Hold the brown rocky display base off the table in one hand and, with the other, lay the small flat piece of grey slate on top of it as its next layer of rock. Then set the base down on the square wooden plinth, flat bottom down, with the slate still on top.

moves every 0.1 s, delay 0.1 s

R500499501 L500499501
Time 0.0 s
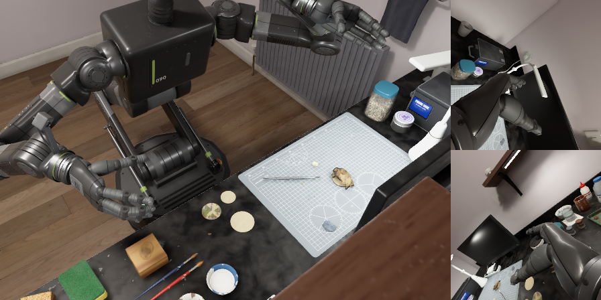C548 R464634351596516523524493403096t515488623i521606624m504606625r487607622l472604602e356672399 L579602428524503403407472476096t515512623i521394624m504394625r487393622l472396602e583650503

hold
Li501500500r500511501l500502501
Li502500500m501500500r500542494l502524507
Lm502500500r502564467l506554496
Li502500500r503552448l507562468
Lr502525456l504539454
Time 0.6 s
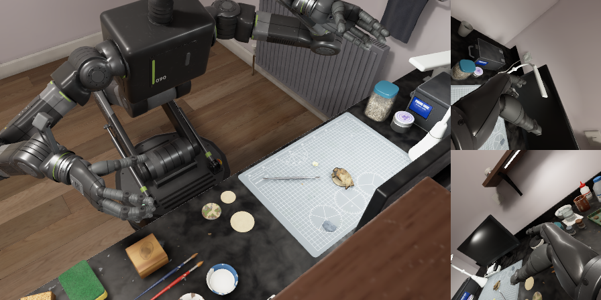C548 R464634351596516523524493403096t515488623i521606624m504606625r487607622l472604602e356672399 L579602428524503403407472476096t515512623i523395624m505394625r488449604l476436606e583650503

Ll502512462
hold
Li500502501r500499495l501500494
L500506499t500494501i500509501m500506500
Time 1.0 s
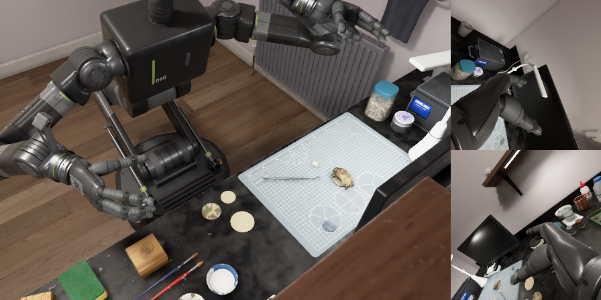C548 R464634351596516523524493403096t515488623i521606624m504606625r487607622l472604602e356672399 L579602428524503403407472476096t515512623i524395624m506394625r490461571l479461561e583650503

L500516495t500489501i500514501m500512500l500500499
L501526490502500501500t500488501i500512500m500512500
L501532487505500501500t500487500i500510499m500512500r500500499
L501534486510500503500t500489500i500504500m500510500e498509498
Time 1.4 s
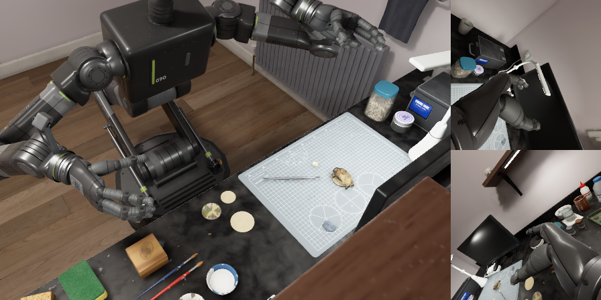C548 R464634351596516523524493403096t515488623i521606624m504606625r487607622l472604602e356672399 L579610425524505403407471475078t515501624i524409625m506406625r490459567l479461560e583655504

L500531487515500504500t500494500i500504500m500505500
L501527489518500505500m501500500
L501526488519501505500t500495500i500505500m500501500r500500499l500500499
L501527487520501505500t500499500i500501500m500502500r500501500l501500500
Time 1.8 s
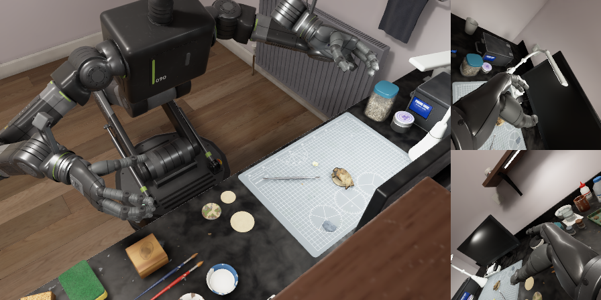C548 R464634351596516523524493403096t515488623i521606624m504606625r487607622l472604602e356672399 L579623419523526406409472470065t515493624i524414625m506412625r490460566l479461560e582655500

L501528487520500505500t500495500i500502500m500504500r500500499e499490487
L500527487520500505500t500501500i500499500m500502500r500500501e502481493
L501527488519500506500e502476496
L502527488519500506500e501477494
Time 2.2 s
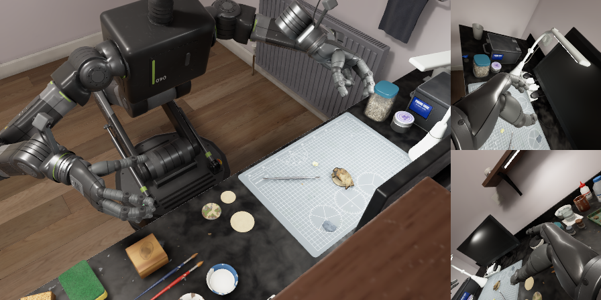C548 R464634351596516523524493403096t515488623i521606624m504606625r487607622l472604602e356672399 L579635414520552417410475463059t515490624i524416625m506415625r490460566l479461560e582649496

L502527488519500505500e499479491
L501528487520501505500e497481487
L501527486520501506500r500500499e495483483
L501528486519501506500e494485480
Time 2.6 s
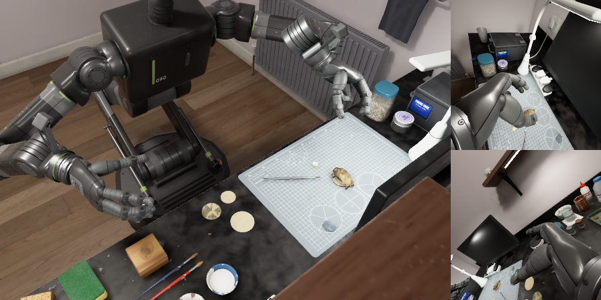C548 R464634351596516523524493403096t515488623i521606624m504606625r487607622l472604602e356672400 L580648409515573434412480457061t515491624i524415625m506415625r490460567l479461560e581641491

L501528486519500505500e493487479
L502529486519500505500e491489476
L502528486519501505500e489491475
L502529486519501505500e487493472
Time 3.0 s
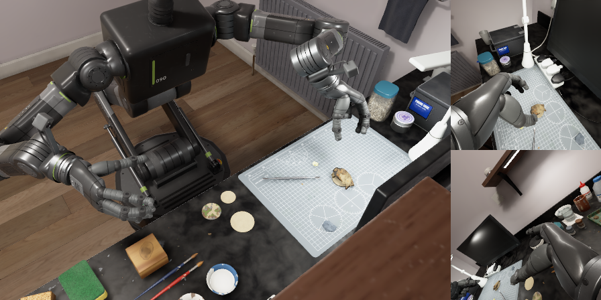C548 R464634351596516523524493403096t515488623i521606624m504606625r487607622l472604602e356672399 L580660404509589456413486453061t515491624i524415625m506415625r490460566l479461560e577637482

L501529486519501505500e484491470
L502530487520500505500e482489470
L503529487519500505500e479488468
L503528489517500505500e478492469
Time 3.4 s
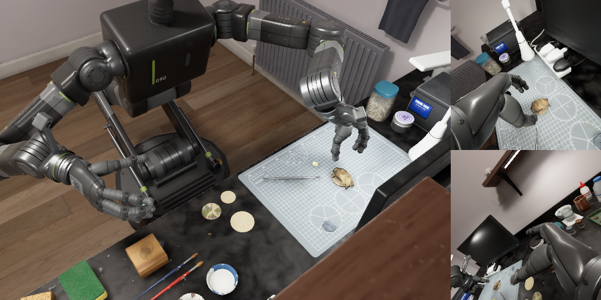C548 R464634351596516523524493403096t515488623i521606624m504606625r487607622l472604602e356672399 L581673399502598482413493450061t515491624i524415625m506415625r490460566l479461560e570633470

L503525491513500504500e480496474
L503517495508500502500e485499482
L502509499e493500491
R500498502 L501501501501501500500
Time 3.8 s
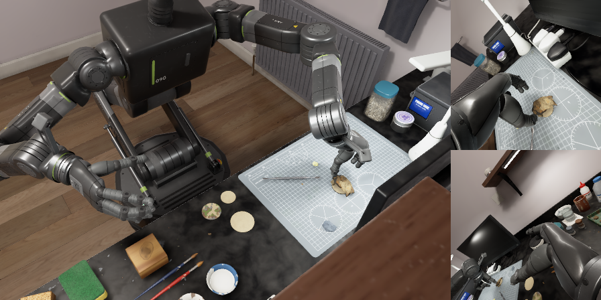C548 R464634351596516523524493403096t515488623i521606624m504606625r487607622l472604602e356672400 L582682396498600498414497450061t515491624i524415625m506415625r490460566l479461560e565631463

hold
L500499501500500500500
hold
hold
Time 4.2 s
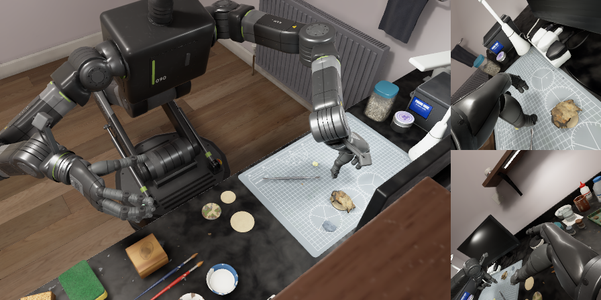C548 R464634351596516523524493403096t515488623i521606624m504606625r487607622l472604602e356672400 L582682396498600499413497450061t515491624i524415625m506415625r490460566l479461560e565631463

L497497492499498499500
L495496481497495498500e480495479
L492497471496493497500e469497469
L492498467495492497500e462502465
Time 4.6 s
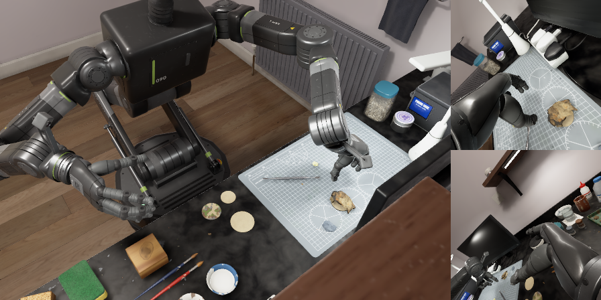C548 R464634351596516523524493403096t515488623i521606624m504606625r487607622l472604602e356672399 L580682391499600496416498446061t515491624i524415625m506415625r490460566l479461560e558630456

L492501471496493498500
L494503478497494498500
L497503489
hold
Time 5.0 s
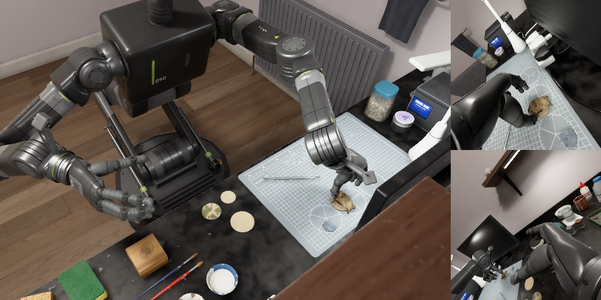C548 R464634351596516523524493403096t515488623i521606624m504606625r487607622l472604602e356672399 L578683379503600492421497439061t515491624i524415625m506415625r490460566l479461560e545633446

L501498502499500499500
L500499502
hold
hold
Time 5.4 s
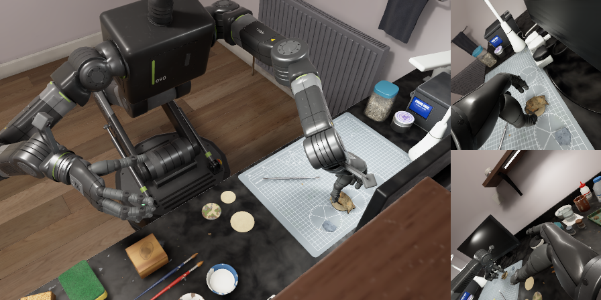C548 R464634351596516523524493403096t515488623i521606624m504606625r487607622l472604602e356672399 L578683379504600491421497439061t515491624i524415625m506415625r490460566l479461560e545633446

hold
L500498502
L500498503
L500497504
hold
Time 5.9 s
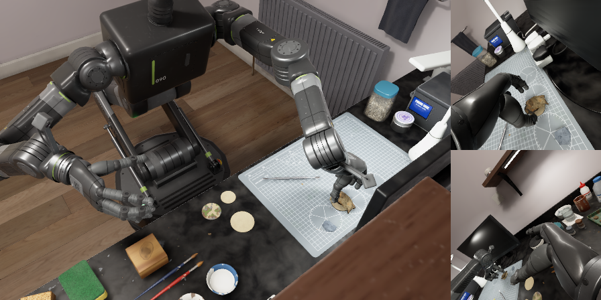C548 R464634351596516523524493403096t515488623i521606624m504606625r487607622l472604602e356672399 L578683379504600491421498439061t515491624i524415625m506415625r490460566l479461560e546633446

hold
hold
L500503499t500498500i500502500m500502500
L501508498t500495500i500505500m500505500
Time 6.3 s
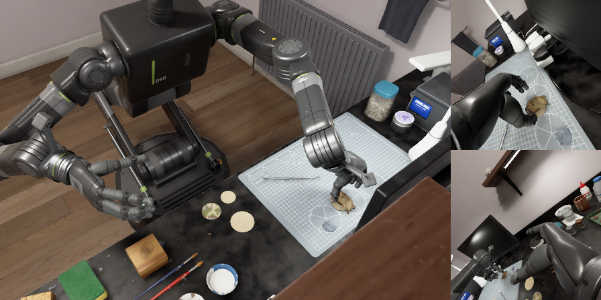C548 R464634351596516523524493403096t515488623i521606624m504606625r487607622l472604602e356672399 L578682379504600491421497439061t515491624i524415625m506415625r490460566l479461560e546633446

L502511497
L502512498499500500500t500495500i500505500m500505500
L501511499t500496500i500504500m500504500
L500509501i500502500m500502500
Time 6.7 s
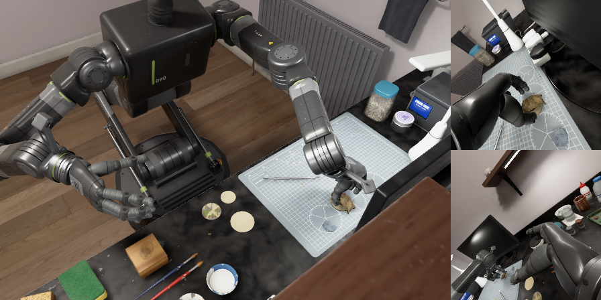C548 R464634351596516523524493403096t515488623i521606624m504606625r487607622l472604602e356672399 L578687377503600491421497439050t515486624i524421625m506420625r490460566l479461560e543636445

L500505502t500493499i500504499m500504499r500500498l500500498
Lt500501500i500501500m500501500r500500501l499500500
Lt500496500i500503500m500503500r500500499l500500499
L500499502t500502500i500499500m500499500r500500501l500500501
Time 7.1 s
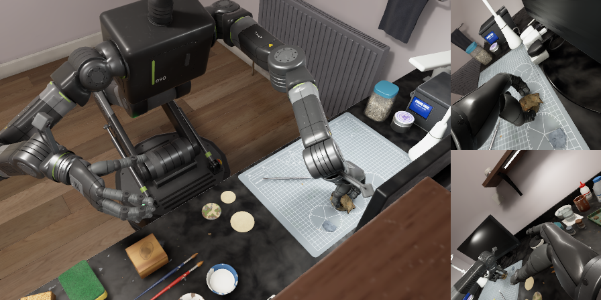C548 R464634351596516523524493403096t515488623i521606624m504606625r487607622l472604602e356672399 L578689377504600491421497439042t515482624i524425625m506424625r490460566l478461559e543637445

Lt500501500i500499500
L500500502t500496500i500504500m500505500
L500502502i500504500m500504500
L500503503i500505500m500504500
Lt500496500i500504500m500505500
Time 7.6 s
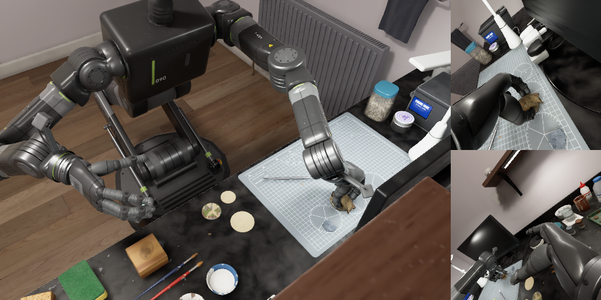C548 R464634351596516523524493403096t515488623i521606624m504606625r487607622l472604602e356672399 L578690377504599491421497439036t515478624i524428625m506428625r490460566l478461559e543638445

Li500504500
Lt499496500i500504500m500505500
Lt500498500i500501500m500501500
Lt500493499i499502500m500502499r500500499l500500499
Lt501490498i499503499m500503499r500500497l501500497
Lt501489498i499504499m500504499
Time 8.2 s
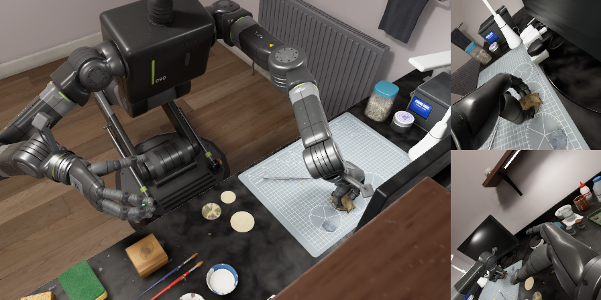C548 R464634351596516523524493403096t515488623i521606624m504606625r487607622l472604602e356672399 L578690378503599491421497439032t515477624i524430626m506431625r490460566l478461559e544638445

Lt501487497i500507498m500506498r500500497
Lm500507498r500500497l501499497
Lt500487497
R501499502 L499499502i499506499r500500497
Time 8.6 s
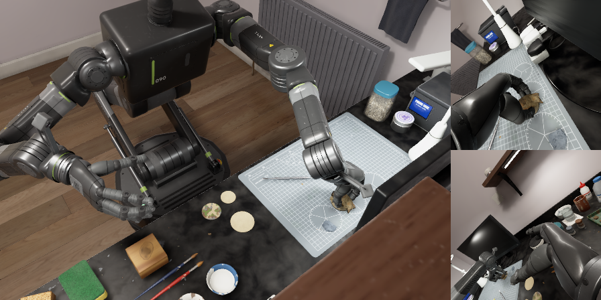C548 R464634351596516523524493403096t515488623i521606624m504606625r487607622l472604602e356672399 L578690378504599491421497439030t516476624i524431625m506431625r490460561l479460555e544638445

R506504503498497503500 L498493502500502500500r500500497l500500498
R512509505496494507500 L495487502500505500500
R516512506494492510500 L490482502500510500500
R518514507494492511500 L483483503500515500500t502488498r500499498l500499498
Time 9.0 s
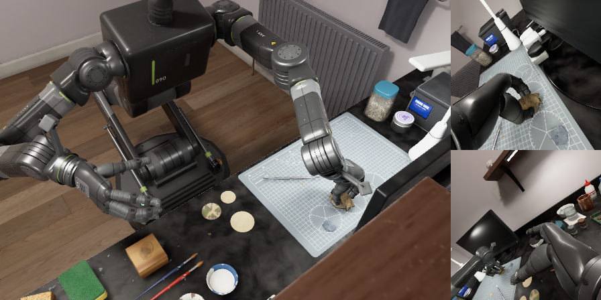C548 R468638352593524529532491406096t515488623i521606624m504606625r487607622l472604602e357669397 L576686378503600491417497444030t515476624i524431625m506431625r490460559l479460553e547635447

R519516507494492512500 L478486503500518500500
R520516507494491512500 L476490503500519500500
R520516507493491512500 L475494503500519500500r499499499l500499499
R521516507493491511500 L474496503500519501500
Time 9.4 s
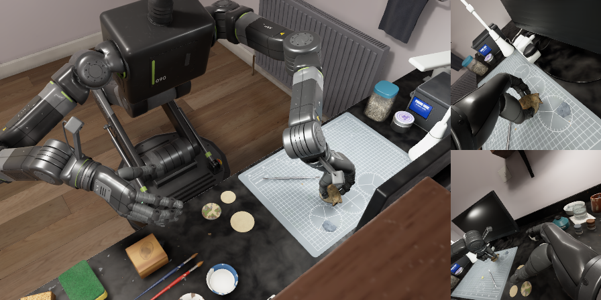C548 R475646355583541537544489411096t515488623i521606624m504606625r487607622l472604602e362667391 L567682378501600490406498467030t515476624i524431625m506431625r490459557l479459551e555631453

R521516507493491512500 L474497503500519501500
R521516508494491512500 L474497503500518501500r500498499
R520516508494491512500 L474498503500518500500
R521516508493491512500 L474499502500519500500e505495506
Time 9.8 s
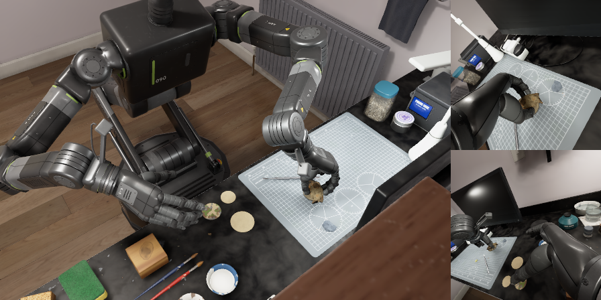C548 R483653357570557542557490418096t515488623i521606624m504606625r487607622l472604602e373669384 L557682379498600490400497492029t515476624i524431625m506431625r490457556l478458551e558629457

R521516507493491512500 L474500502500519500500
R521516507493491511500 L475502502500519501500
R521516507494491511500 L475503503500519501500
R521516508494491512500 L476505503500518501500
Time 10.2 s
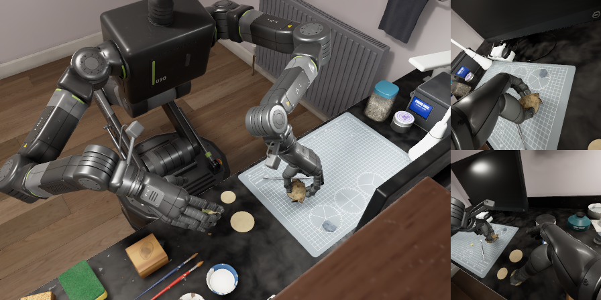C548 R491661360554571545568494427096t515488623i521606624m504606625r487607622l472604602e384670379 L546683380496600491402497518029t515476624i524431625m506431625r490457556l478458551e560628459

R521517508493491512500 L477509502499519500500
R520517508493492511500 L480513502500518500500
R518515507495494508500 L486515502500512500500e502506501
R515511506497496505500 L492513502
